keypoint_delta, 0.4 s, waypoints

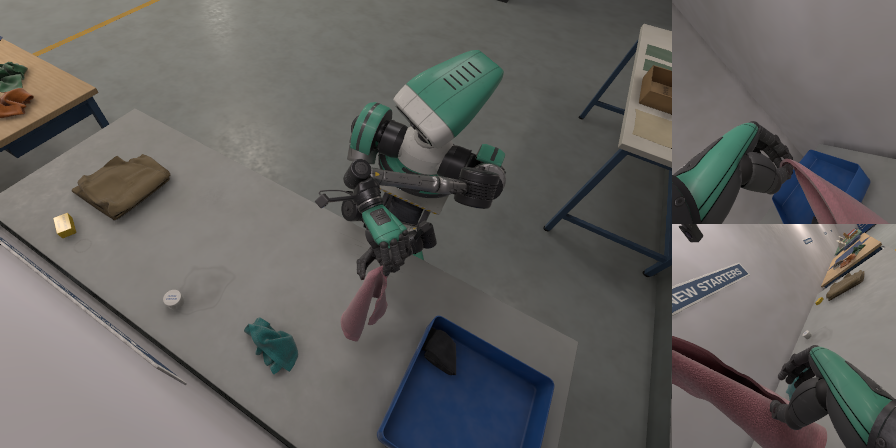R 144 886 431, -40 17 -90, -91 1 41, 32, tips 15 24 124, 21 70 125, 4 72 125, -13 72 122, -27 74 110. L 146 691 362, 23 85 -48, -37 53 76, 0, tips 15 -42 123, 21 -58 126, 4 -55 124, -12 -52 122, -27 -54 109. Base. Camera 1161, 4 82 57, 100 -5 0

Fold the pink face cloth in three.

R485500475504500498496500502t500499500i500500500m500498500r500500500l500499500 L500500500t502488495i499508497m500500499r500499500l500499500 B500500500
